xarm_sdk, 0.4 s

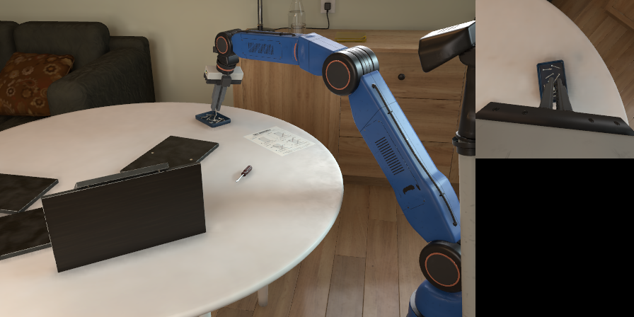R 1208 130 796, 37 8 -93, -18 -97 -16, 7. Camera -439 980 1457, 79 -45 -43, -51 -86 -4
arm.set_servo_cartesian([1207.6, 130.0, 796.2, -170.2, -20.0, -14.1])
arm.set_gripper_position(47)

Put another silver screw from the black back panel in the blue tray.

arm.set_servo_cartesian([1207.6, 132.4, 796.1, -170.2, -20.0, -14.1])
arm.set_gripper_position(48)
